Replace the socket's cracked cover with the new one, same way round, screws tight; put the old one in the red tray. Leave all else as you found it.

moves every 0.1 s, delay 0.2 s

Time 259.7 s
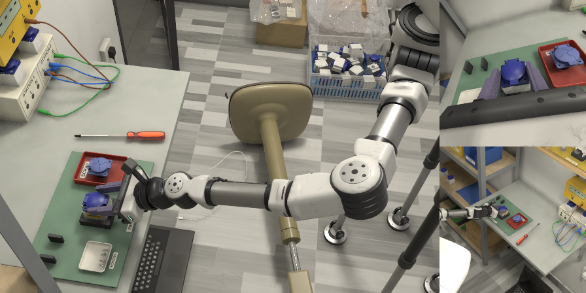C552 R429752409410542515516501599049e563693379

R499503500499500500500
hold
R500501500500500500500
hold
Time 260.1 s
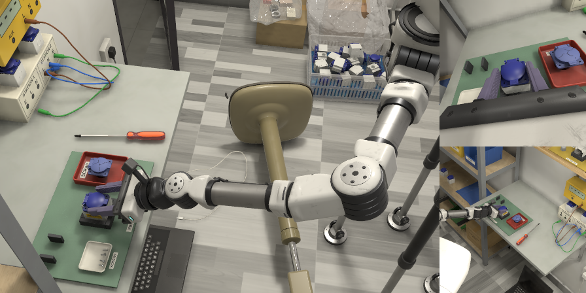C552 R429752409410541514516501599049e563694379

hold
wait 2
R499501500500500499515
R499500500
hold
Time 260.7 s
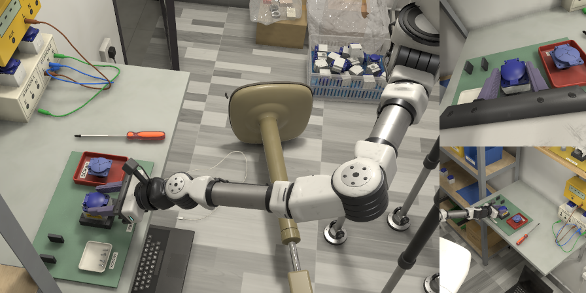C552 R429752409410541514516501599049e563694379

hold
hold
hold
R501499500500500500486
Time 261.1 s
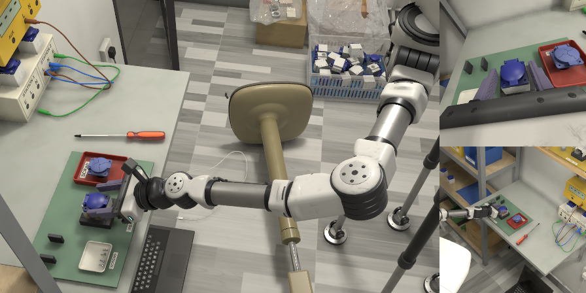C552 R428752409410542514516501599064e563693379

R503496500
R507491500500500501500
R515486503500499503500
R523482509500498504500
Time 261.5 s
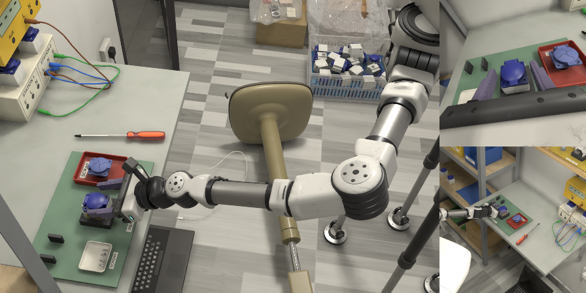C552 R429751409410542514516501599055e563693379

R532485520500498507500
R537489530500497509500
R538496540501497510500
R537500546501497510500
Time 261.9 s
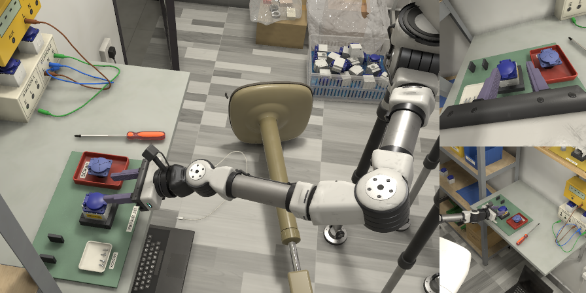C552 R442745416406534511513502599050e577702374

R536505550501497510500
R536506551501496510500e523569522
R535507551502496510500
R533508551501497510500
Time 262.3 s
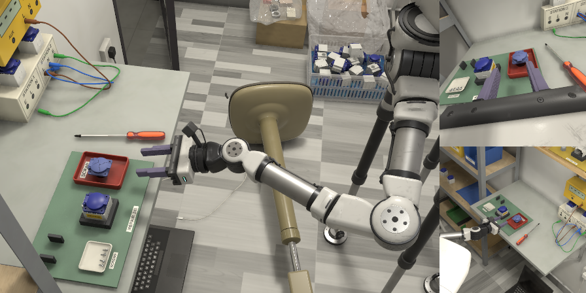C552 R457745436402520507508502600050e588727378

R527512548501498508500
R520517543501498507500
R513522538501498506500
R508523534500498505500
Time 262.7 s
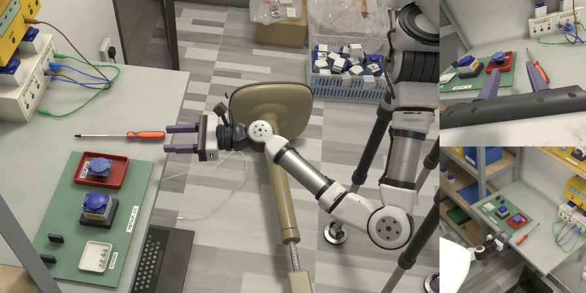C552 R468749454400509504504501600050e593745388

R504519525
R502513517500500502500
R501507508500500501500
hold
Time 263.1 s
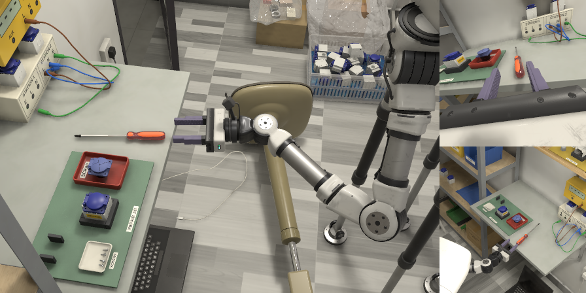C552 R471757466400503502502501600050e595758401

hold
hold
R493504500
R484509501
R475514501500499500500e488510516
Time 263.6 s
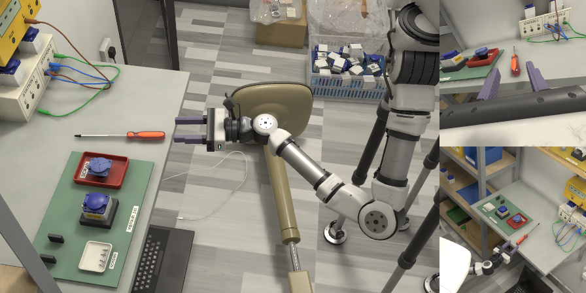C552 R471758468400502502502501600050e594760403

R471516501
R472513501
R476508500
R480504500
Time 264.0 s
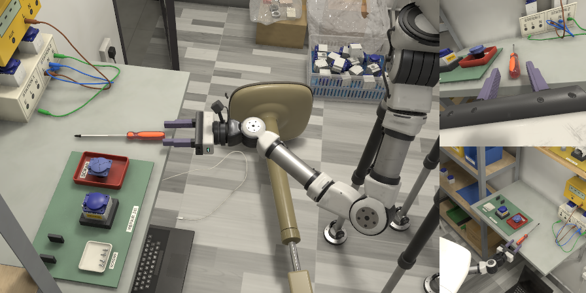C552 R461764468400502501501501600050e588763409

R482502500
R485501500
R489501500
R494501499
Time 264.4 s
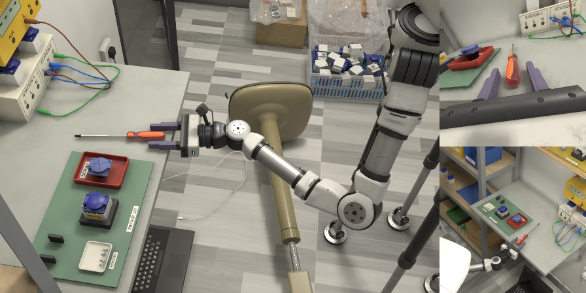C552 R452765469400502501501501600050e582763412

hold
hold
R500501500500500500460
R500501500500500500460
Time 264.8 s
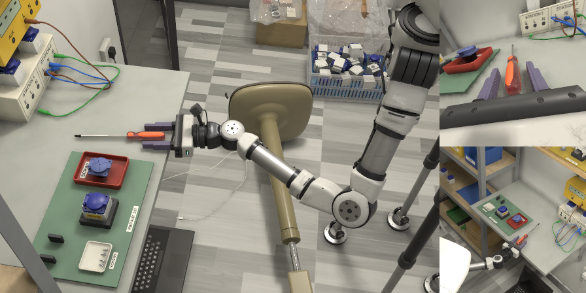C552 R450765469400502501501501600050e581763412

R500501500500500500460
hold
hold
R500501500500500500466
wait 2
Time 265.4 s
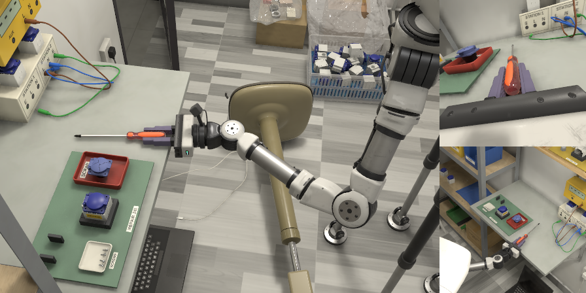C552 R450765469400502501501501600023e581763412

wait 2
R500495500
R500487499
R501474495500500498500
R504464491500500496500e491482479
R507458484500500492500e489471469
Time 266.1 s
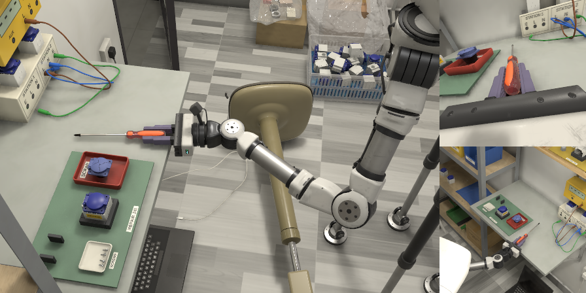C552 R450762468400503501501501600022e579761409

R509457478500500488500e488461462
R509456472500500485500
R509457470500500484500
R508459469500500483500
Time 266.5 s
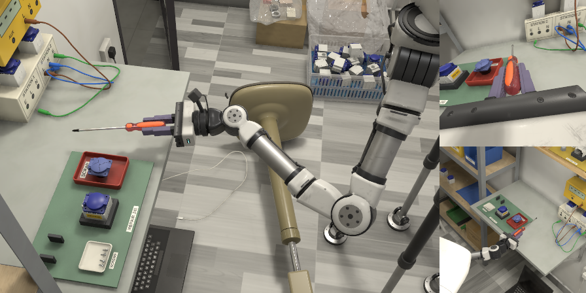C552 R453745460401516501501501600022e575746395

R508461469502499483500
R506465471508496484500e495459481
R504471474516491486500e496477491
R502478479525486489500
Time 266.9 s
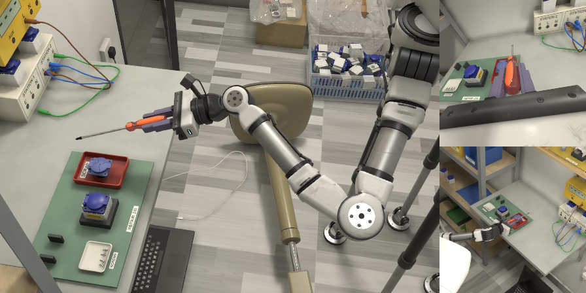C552 R456729447408539500499499600022e572723382

R501483482532481492500
R500486484536479493500
R500487484536477493500
R500488485535476493500
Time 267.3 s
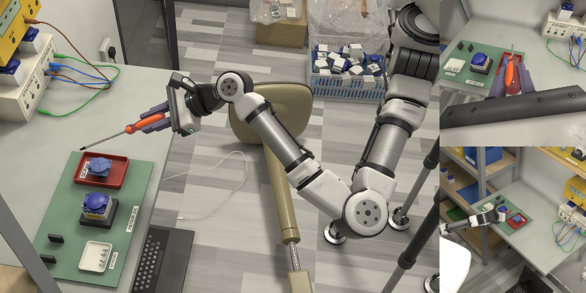C552 R457721439414551498480470593022e570723383

R499488485534475493500
R499489485534474493500
R499489484533473493500
R499490485533472493500
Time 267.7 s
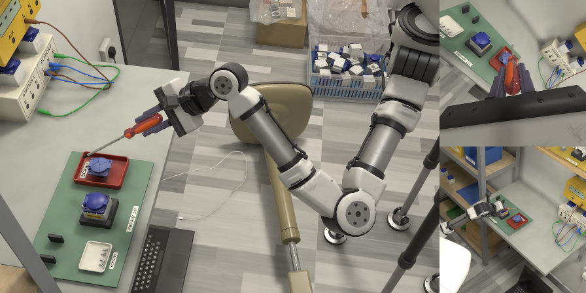C552 R457715433421561499449434555022e565728388

R498490485532471493500
R497491485531470494500
R497492484529469494500
R498493484529468493500
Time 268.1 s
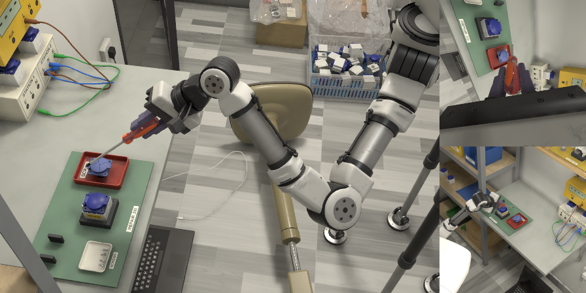C552 R456711426429570499430429489022e557729394

R498493485528468493500
R497493485527467493500
R496494485526467493500e486489506
R496495485526466493500e493480495
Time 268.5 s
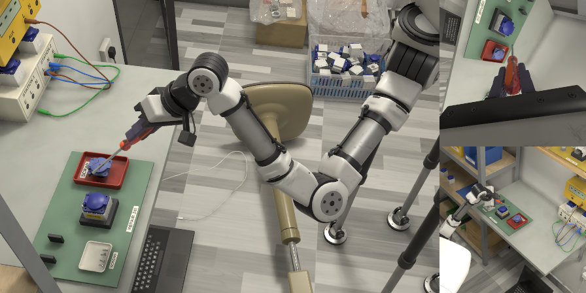C552 R455708420437577498443451434022e550727398

R497495485525465494500e501471484
R497495485523464494500e504465480
R497497485523464493500e504465482
R496498485522463493500e502469487
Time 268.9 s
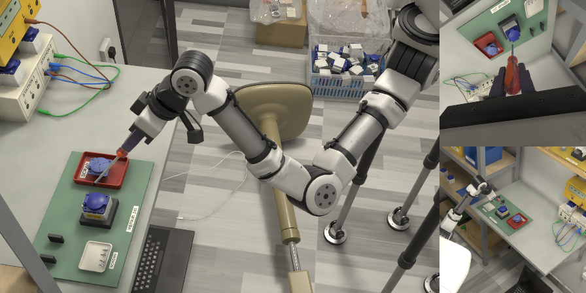C552 R454706413445584497482485403022e549717394

R496498485521462493500e500470491
R496499485520461494500e499474494
R495499485519461494500e497475497
R495500485518461493500e493479502
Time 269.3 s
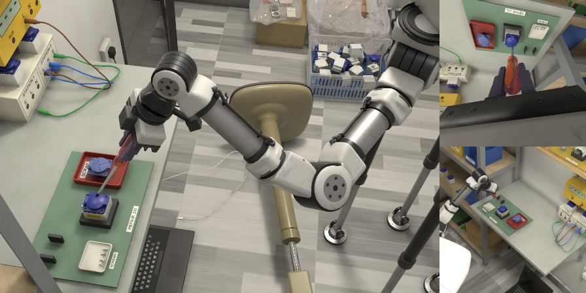C552 R452705408454589497528511405022e550707390

R495500485516461493500e493479503
R495502485515460494500e491483505
R495503484514459494500e491487507
R494503485513459494500
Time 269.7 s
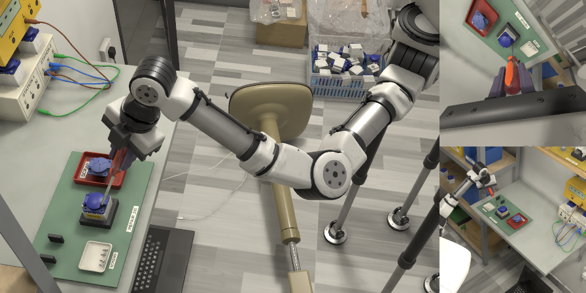C552 R450705401465594496576526440022e547698390

R494504485512459493500
R494505486510458493500
R495506485509458494500
R494508484507458494500
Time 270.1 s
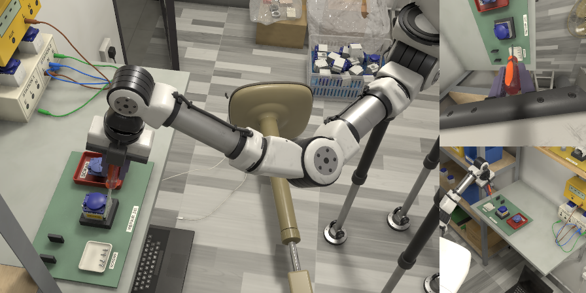C552 R448707395476597496597524497022e542693395

R494508484507458494500
R494509486506459494500e484481519
R495508487505462494500e486478521
R496506490503471495500
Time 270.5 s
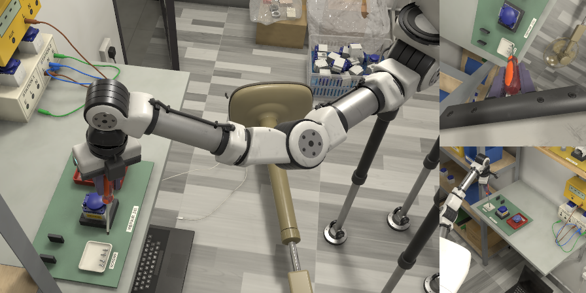C552 R446710389487599496582513556022e536688402

R497503494502481497500
R498502497501490499500
hold
hold
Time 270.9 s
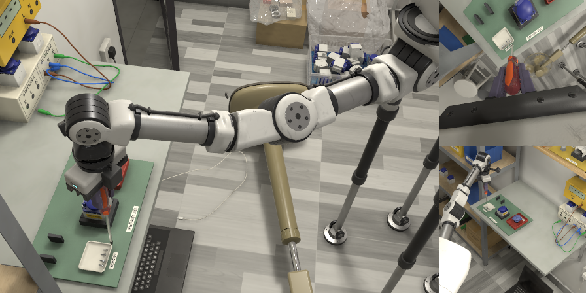C552 R444713384496600497550504587022e530680411

hold
R501501500
R501503499
R501505499
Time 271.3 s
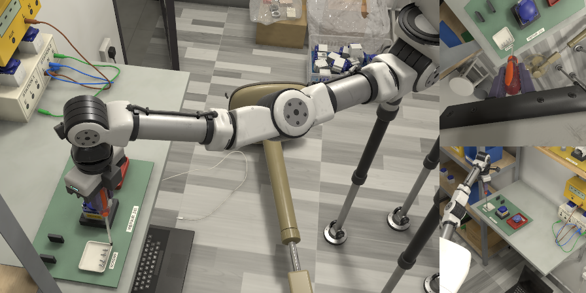C552 R444713384495600497549504587022e530680411

R502505500
R502505500
R501505500
R500506499
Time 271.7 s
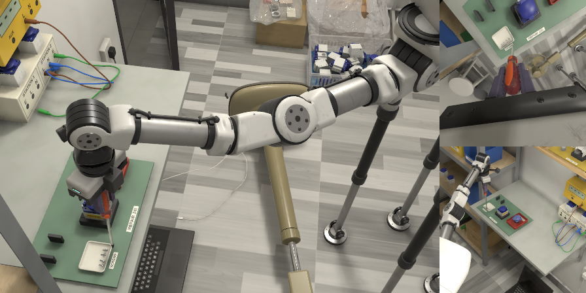C552 R445715384495600497549505587022e531682409

R500506500
R501506500
R501506500
R500506499
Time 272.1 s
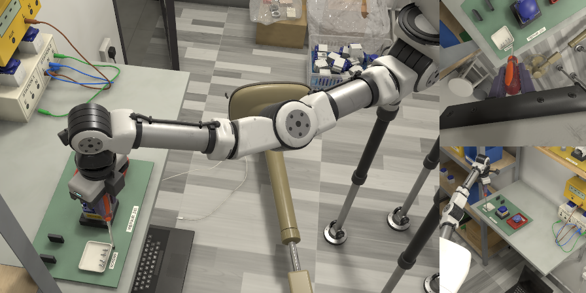C552 R445717384495600498549504587022e531684408

R499505500
R500505501
R500506500
R500506499
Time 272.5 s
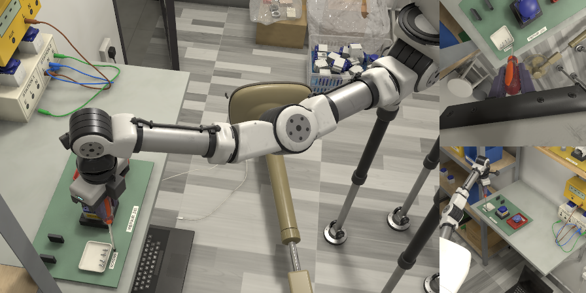C552 R445720384495600498549504587022e532686407

R500500500
hold
hold
hold
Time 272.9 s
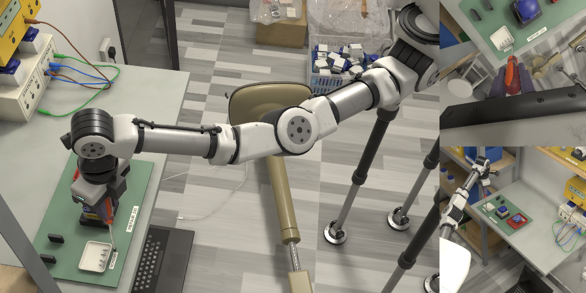C552 R445720384495600498549505587022e532687407

hold
hold
R500496500
R500492500
R499491501499500501500
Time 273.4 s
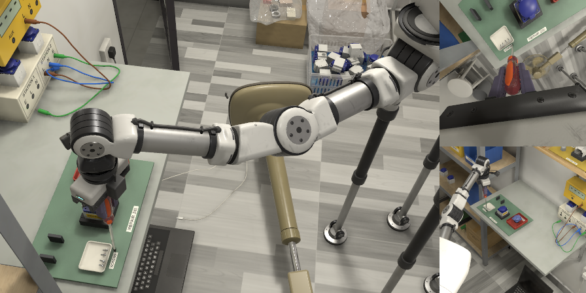C552 R445720384495600498549504587022e532687407

R497494502
R496498501
R495500502500500501500
R495500501
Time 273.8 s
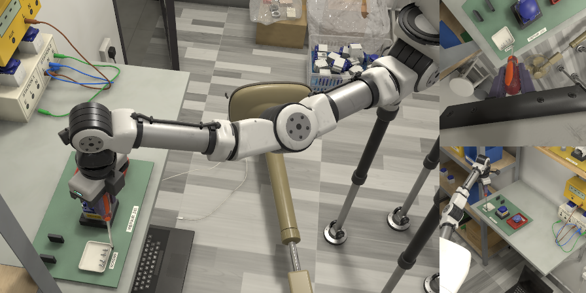C552 R444717384495600497549505587022e532686408

R496500501
R497499501500500501500
R497500501
R498498500
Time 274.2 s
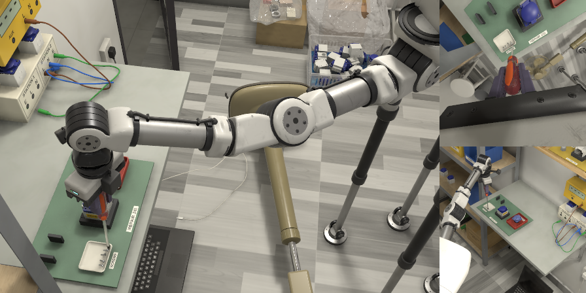C552 R442717385493600497549506587022e530684410

R499495500
R500492500499500501500
R499491500
R494492500499500503500
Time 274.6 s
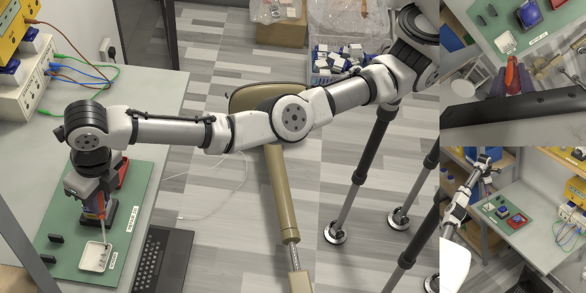C552 R442716385493600497549506587022e530683411

R489493501498500505500
R489496501498500505500
R491497501498500504500
R494498501
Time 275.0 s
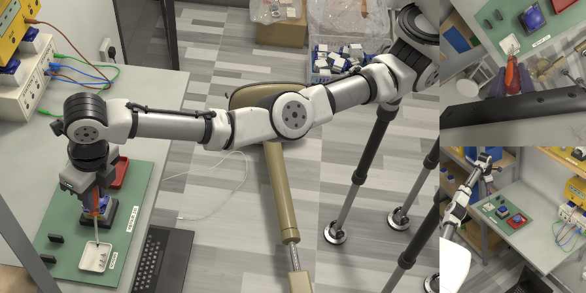C552 R439713385487599494548511587022e529682411

hold
hold
hold
R501494502500499500500
